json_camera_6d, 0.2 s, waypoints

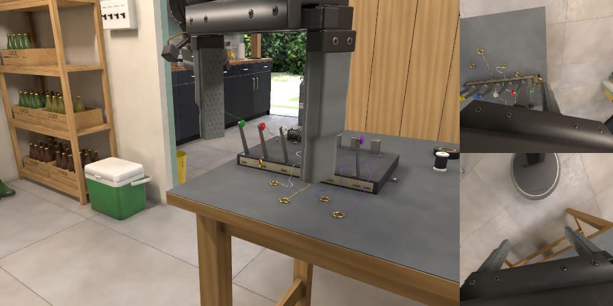R 18 -10 255, 2 95 30, -56 -24 79, 110. L -37 -115 776, 16 85 50, -59 -32 74, 21. Base. Camera 1159, -2 -95 -30
{"right": {"position": [0.018, -0.010, 0.255], "rotation": [-0.829, 0.182, -0.528, -0.559, -0.243, 0.793], "gripper": 0.110}, "left": {"position": [-0.037, -0.115, 0.776], "rotation": [-0.794, 0.412, -0.446, -0.585, -0.323, 0.744], "gripper": 0.021}, "base": [0.000, 0.000, 0.000]}

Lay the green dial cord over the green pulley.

{"right": {"position": [0.018, -0.010, 0.255], "rotation": [-0.829, 0.182, -0.528, -0.559, -0.243, 0.793], "gripper": 0.110}, "left": {"position": [-0.041, -0.088, 0.777], "rotation": [-0.795, 0.411, -0.446, -0.585, -0.322, 0.745], "gripper": 0.015}, "base": [0.000, 0.000, 0.000]}
